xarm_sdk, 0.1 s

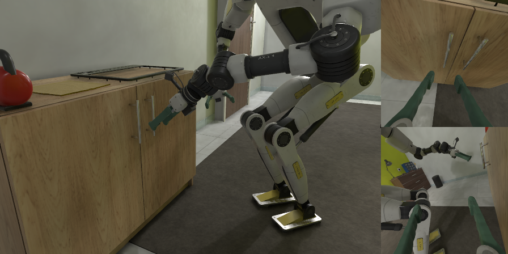R 274 -276 542, 25 96 -15, 93 -28 -22, 124. L 664 113 586, 51 -55 -66, -74 -67 0, 55. Camera 823 1046 882, -27 -91 -32, -96 28 0
right.set_servo_cartesian([274.0, -276.0, 541.9, -124.5, -74.2, 18.7])
right.set_gripper_position(850)
left.set_servo_cartesian([664.4, 113.5, 586.0, -179.8, -48.7, -47.8])
left.set_gripper_position(378)

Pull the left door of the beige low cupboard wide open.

right.set_servo_cartesian([274.2, -276.2, 519.0, -124.6, -74.2, 18.7])
left.set_servo_cartesian([664.7, 113.5, 586.1, -179.9, -48.7, -47.8])
